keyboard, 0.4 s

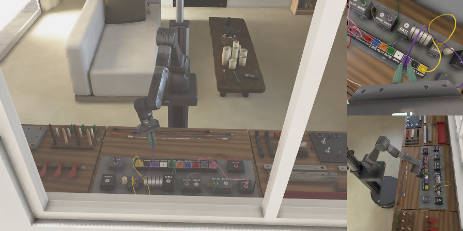R -107 1254 1323, 21 92 -33, -84 0 -54, 11. Base. Camera 1422, 0 63 78, 100 0 0

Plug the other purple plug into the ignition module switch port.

> d5 f61 s14 k9 e4 l5 x11
